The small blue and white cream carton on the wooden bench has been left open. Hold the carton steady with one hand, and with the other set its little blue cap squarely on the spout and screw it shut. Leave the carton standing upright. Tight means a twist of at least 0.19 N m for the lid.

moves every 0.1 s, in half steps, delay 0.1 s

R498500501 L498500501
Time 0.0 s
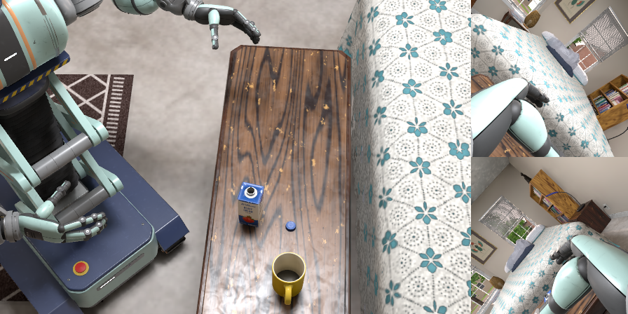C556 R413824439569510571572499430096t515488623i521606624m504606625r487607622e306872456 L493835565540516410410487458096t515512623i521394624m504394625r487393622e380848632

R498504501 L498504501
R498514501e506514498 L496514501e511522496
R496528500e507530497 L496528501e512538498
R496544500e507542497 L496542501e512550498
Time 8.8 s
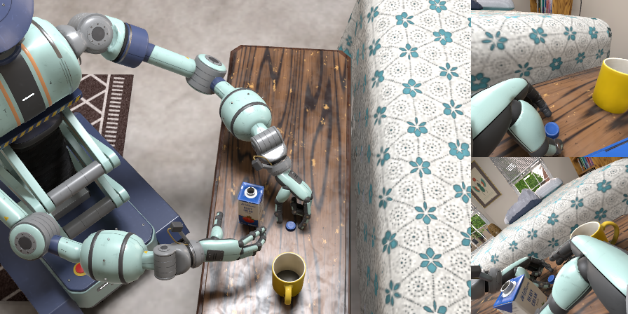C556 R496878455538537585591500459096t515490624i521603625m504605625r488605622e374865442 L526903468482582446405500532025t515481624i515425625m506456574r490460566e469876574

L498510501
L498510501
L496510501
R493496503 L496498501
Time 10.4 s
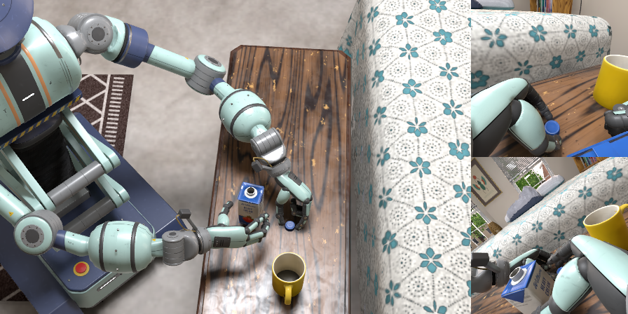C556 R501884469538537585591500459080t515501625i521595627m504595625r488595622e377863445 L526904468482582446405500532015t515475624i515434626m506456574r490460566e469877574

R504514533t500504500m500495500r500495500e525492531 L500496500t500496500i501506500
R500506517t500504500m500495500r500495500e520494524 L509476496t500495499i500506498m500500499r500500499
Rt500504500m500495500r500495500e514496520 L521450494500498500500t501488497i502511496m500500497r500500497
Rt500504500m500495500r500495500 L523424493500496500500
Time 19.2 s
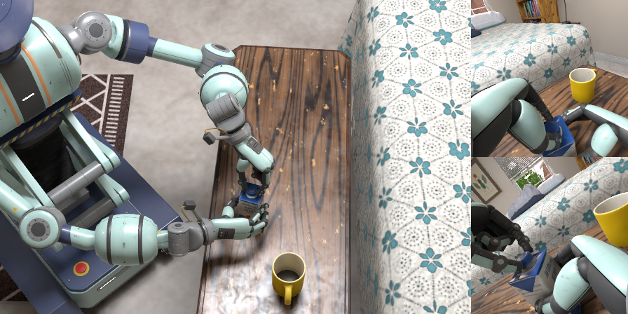C556 R502886474538537585591500459052t515515625i520585629m504579626r488581622e379863446 L502872474485596475416501554012t516473624i515437625m507455562r490457556e477862574

L495500493521590481500
L493500494517586478500
L494500496512582476500
L492500497508572477500
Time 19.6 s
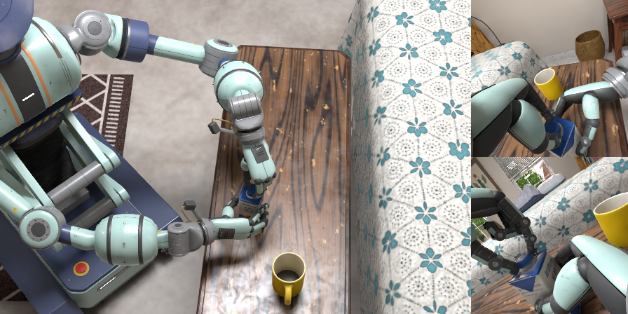C556 R502886473538537585591500459052t515515625i520585629m504579626r488581622e378863446 L502872473490599496464500593012t516473624i515437625m507455562r490457556e479857571

L493502498505564481500
L496502500501544487500
L497502499500520494500
Rt500522496i500500499m501484496 L498502501
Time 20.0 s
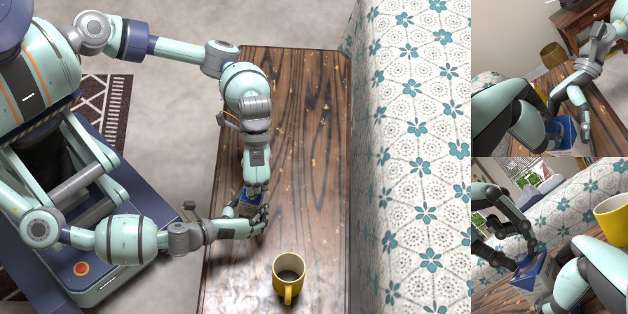C556 R502886473538537585591500459052t515515625i520585629m504579626r488581622e378863446 L502872473499600499495501600012t516473624i515437625m507455562r490457556e480856569

hold
Li502512496
Lt499485496i502510497m500500501
Lt498498501i501497502m499505511
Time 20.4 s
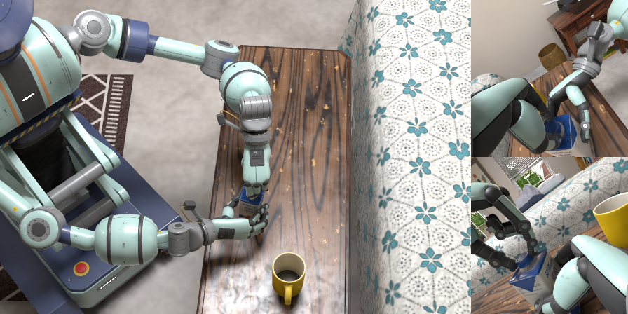C556 R502886473538537585591500459052t515515625i520585629m504579626r488581622e379863446 L502872473499600499496501600012t516473624i515436625m507455562r490457556e480856569

Lt499514502i503478503m498494540r500501503
Lt499529501i506465500m497457558r500501505
Lt499533499i505472499m499441547r500501505
Ri501501499r500501500 Lt500523497i505483497m501453519r500501506
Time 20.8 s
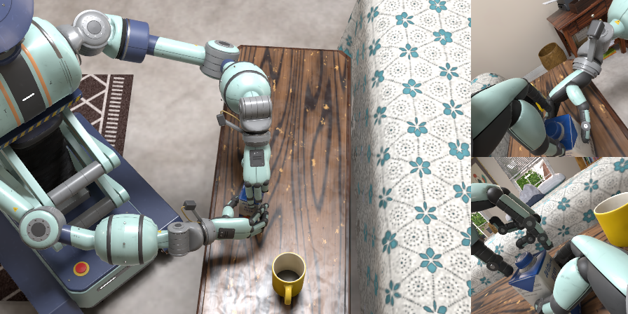C556 R502886474538537585591500460052t515515625i520585629m504579626r488581622e379863446 L502872473499600499496501600072t515499626i521404627m504421623r490458561e480856569

Lt500513497i503490497m503478501r500501505
Lm502488499r500501504
Ri500501499r500499500 Li501494498
hold
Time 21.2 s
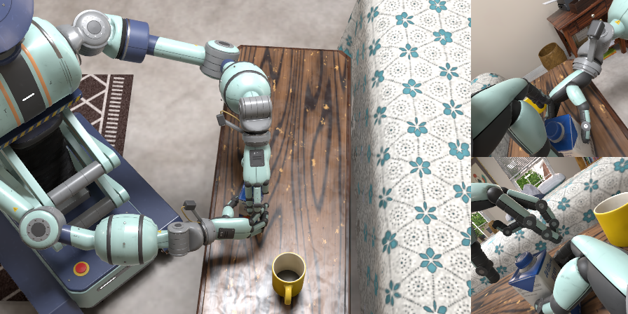C556 R502886474538537585591500459052t515515625i521585629m504579626r488581622e378863446 L502872473499600499495501600096t515511623i523398626m507395625r490460566e480856569

hold
hold
hold
hold
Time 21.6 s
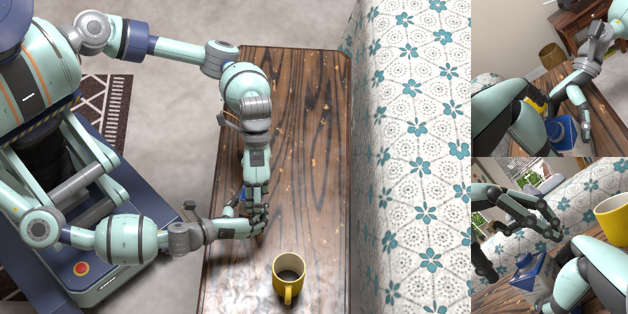C556 R502886474538537585591500459052t515515625i521585629m504579626r488581622e378863446 L502872473499600499495501600096t515512623i523397625m507394625r490460566e480856569

L497500503500478500500t500492501i500502500m500503500
L496500506500454500500t500489501i500505500m500507500
L495500504499438498500t500487501i500507500m500510500
L498498501499430498500t500489500i501505498m500510500
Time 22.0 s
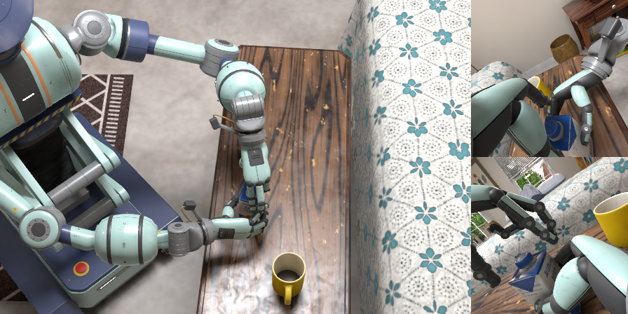C556 R502886474538537585591500459052t515515625i521585629m504579626r488581622e378863446 L502872474500600499468501595083t515501624i523404627m507401625r490460566e479857571

L497500499500422500500t500489500i501504498m500510500
L497500499500416500500t500489500i500505499m500510500
L496500500498412501500t500489500i500507500m500511500
L497498499498410501500t500489500i500510500m500511500e494508434
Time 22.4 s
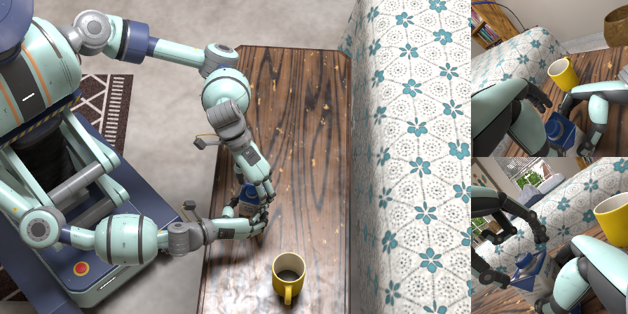C556 R502886474538537585591500459052t515515625i521585629m504579626r488581622e378863446 L502872474500600499420500561059t515487624i524412625m506414625r490460566e479859565

L497500499500410500500t500491500i500510500m500511500
L498500501500414500500t500498500i500511500m500511500e490498418
L496500500500428500500t500499500i500510500m500505500e501472442
R494496502 L495500498500444500500t500498500i500505500m500503500e518428469
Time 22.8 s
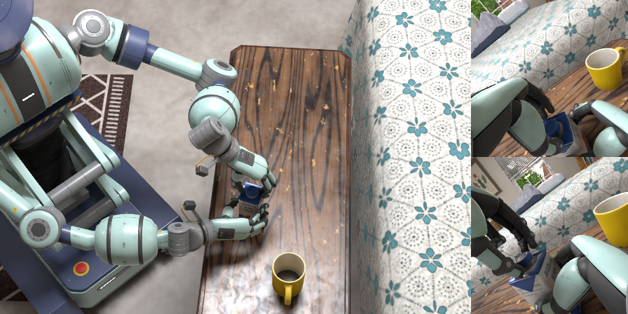C556 R502886474538537585591500459052t515515625i521585629m504579626r488581622e378863446 L502872474500600499400500505039t515480624i524425625m506427625r490460566e478857552

L496500501500450500500m500502500e524402484
L499500503500448500500t500501500i500501500m500501500e517398476
L499498503500448500500t500499500m500501500e507406467
L499498503500466500500t501488498i499506499m500506499r500500498e500444472
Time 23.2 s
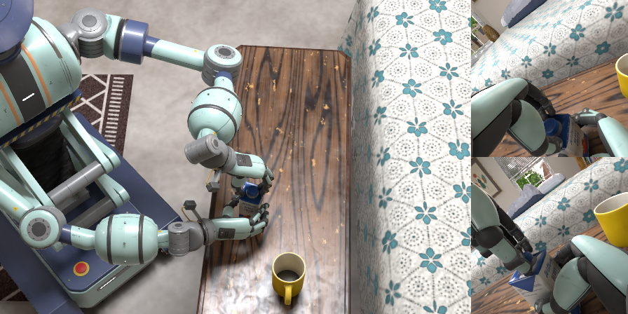C556 R502886474538537585591500459052t515515625i521585629m504579626r488581622e379863447 L502872474501600500405501468036t515479624i524428625m506429625r490460566e482836549

L498500501498486501500t500499500i500501500m500500501r499500500
Lm500498500r500500501
Lr500500501
Lm500499500
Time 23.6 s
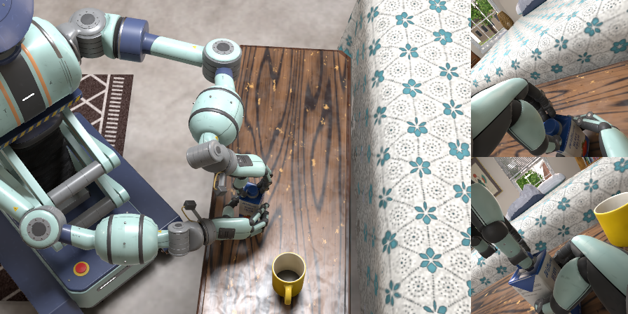C556 R502886474538537585591500459052t515515625i521585629m504579626r488581622e379863447 L502872474501600500407500462033t515477624i524429625m506429625r490460566e482833548

hold
L496498501
L494498502
hold
